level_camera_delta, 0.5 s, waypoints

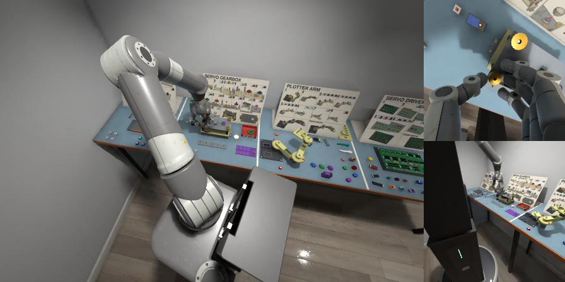R -60 757 648, 3 100 1, 97 -3 26, 28, tips 0 -25 176, 30 19 176, 0 27 178, -30 18 177. Base. Head -64 56. Camera 873, 0 83 56, 100 0 0

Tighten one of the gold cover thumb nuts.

R500500500500443500501t500497500i500506502m500498500r500507501 B500500500
